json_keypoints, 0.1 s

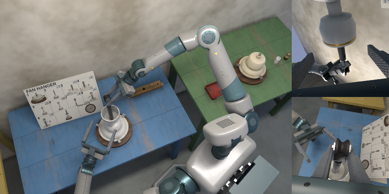R 630 139 411, 23 67 -70, 94 -33 0, 32. L 592 223 259, 39 -85 34, 91 42 0, 128. Base. Camera 31 469 1655, 34 -34 -88, -69 -72 2
{"right": {"points": [602.3, 58.7, 495.9, 606.0, 147.7, 411.4, 654.8, 130.5, 411.3]}, "left": {"points": [545.2, 325.1, 217.4, 659.2, 253.3, 258.7, 525.0, 192.0, 258.8]}, "base": [0.0, 0.0, 0.000]}

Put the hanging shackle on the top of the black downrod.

{"right": {"points": [602.2, 59.2, 488.7, 621.0, 143.0, 404.3, 639.8, 136.4, 404.3]}, "left": {"points": [545.1, 325.0, 217.6, 659.3, 253.3, 258.8, 524.7, 191.8, 258.9]}, "base": [0.0, -0.1, 0.000]}
